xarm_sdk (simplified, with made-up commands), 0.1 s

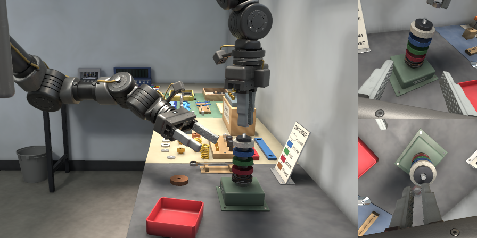R 601 -95 195, 1 0 -100, 94 35 0, 14. L 567 9 121, 37 -85 -37, -92 -40 0, 70. Base. Camera 69 -689 384, 50 83 -23, 86 -52 1
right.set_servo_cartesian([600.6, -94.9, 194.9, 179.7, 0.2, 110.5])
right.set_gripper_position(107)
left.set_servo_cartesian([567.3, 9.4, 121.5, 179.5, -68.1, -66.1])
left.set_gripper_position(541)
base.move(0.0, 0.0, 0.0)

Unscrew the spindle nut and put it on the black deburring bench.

right.set_servo_cartesian([582.7, -125.7, 180.6, 179.8, 0.2, 91.8])
right.set_gripper_position(0)
left.set_servo_cartesian([583.7, -27.9, 87.8, 179.6, -68.0, -66.0])
